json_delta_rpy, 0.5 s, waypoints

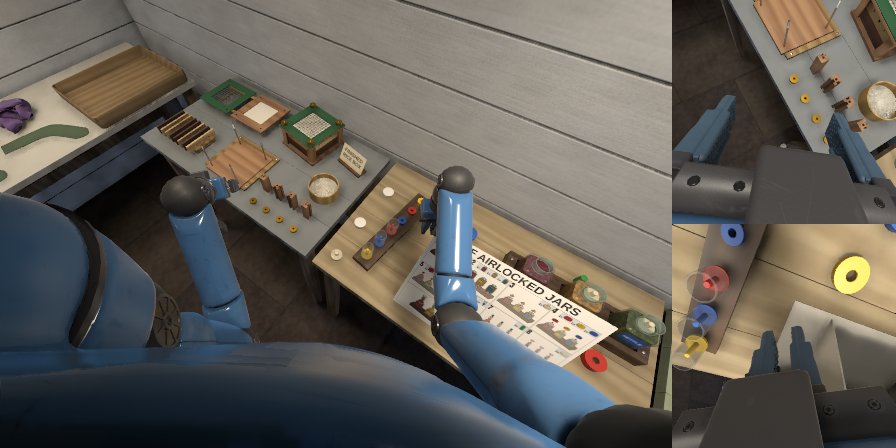R 557 -158 166, 1 -1 -100, 14 -99 1, 17. L 448 427 317, 58 33 -74, 50 -87 0, 94. Base. Camera 96 16 887, 49 12 -86, 24 -97 0

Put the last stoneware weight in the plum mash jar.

{"right": {"position": {"x": -34.1, "y": 182.8, "z": -50.8}, "rotation": {"roll": 0.2, "pitch": 0.0, "yaw": 19.7}}, "left": {"position": {"x": -0.3, "y": -0.2, "z": 0.2}}, "base": {"forward": -0.1, "left": 0.1, "turn_left": 0.0}}
